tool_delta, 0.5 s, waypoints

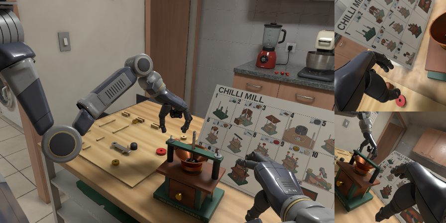R 184 358 416, -17 75 64, 1 -64 76, 96, tips 15 -12 123, 21 106 124, 4 106 125, -13 107 122, -28 104 102. L 35 375 717, 0 100 -1, -98 0 -18, 50, tips 15 -14 125, 23 -79 126, 6 -79 125, -9 -40 66, -21 -39 59. Base. Camera 1392, 1 40 92, 100 -3 0

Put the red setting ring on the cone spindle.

R500500500500500500500 L417525564501499521499t500500500i500500500m500500500r500500500l500500500 B500500500
